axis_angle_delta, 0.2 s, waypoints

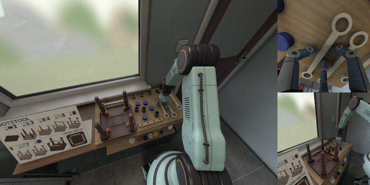R 448 -158 27, -1 0 -100, -7 -100 0, 44, tips 0 -30 147, 26 15 147, -26 15 147. Base. Camera 44 187 743, 63 -19 -75, -29 -96 0

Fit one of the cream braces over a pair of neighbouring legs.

gripper: 4.0; thumb: 0.0 0.6 0.2; index: 0.0 0.0 0.0; middle: 0.0 0.0 0.0
base: 0.0 0.0 0.0
